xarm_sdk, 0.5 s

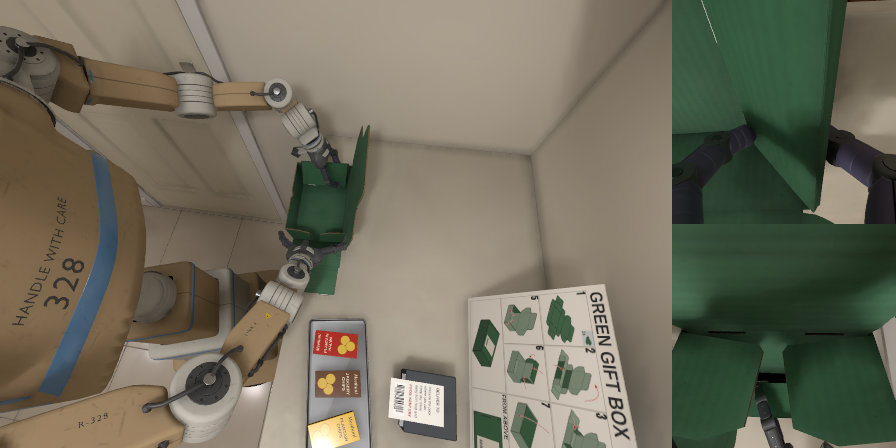R 434 110 866, 24 70 -67, -95 32 0, 126, tips 0 -96 131, 0 96 133. L 532 294 882, 36 -13 -92, 32 95 -1, 40, tips 0 28 146, 0 -29 147. Base. Camera 475 -223 1670, 3 41 -91, 99 -16 -4
right.set_servo_cartesian([434.3, 110.3, 866.3, -179.9, 48.0, -108.8])
right.set_gripper_position(850)
right.move_thumb(0.0, -96.0, 131.0)
right.move_index(0.0, 95.7, 132.7)
left.set_servo_cartesian([531.6, 294.4, 881.7, -179.3, 22.4, 161.8])
left.set_gripper_position(268)
left.move_thumb(0.0, 27.8, 146.4)
left.move_index(0.0, -28.6, 146.5)
base.move(0.0, 0.0, 0.0)

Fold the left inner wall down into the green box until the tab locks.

right.set_servo_cartesian([434.4, 110.2, 866.3, -180.0, 47.9, -108.8])
right.move_thumb(0.0, -96.1, 130.9)
right.move_index(0.0, 96.1, 132.8)
left.set_servo_cartesian([529.5, 279.6, 882.0, -179.4, 22.6, 160.9])
left.set_gripper_position(164)
left.move_thumb(0.0, 9.3, 141.0)
left.move_index(0.0, -3.0, 138.8)
base.move(-0.1, -0.1, 0.0)
